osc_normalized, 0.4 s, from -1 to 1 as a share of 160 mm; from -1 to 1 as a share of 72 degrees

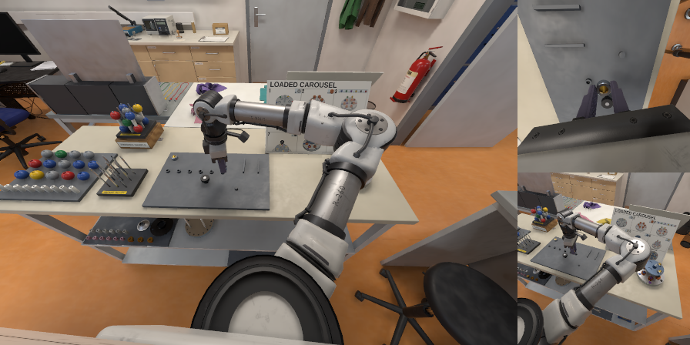R 659 168 96, 1 1 -100, -96 -26 -1, 25. Base. Camera 248 6 544, 66 5 -75, 8 -100 0

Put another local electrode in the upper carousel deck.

[0.084, -0.604, 0.050, -0.004, -0.002, 0.007, 1.00, 0.000, 0.000, 0.000]
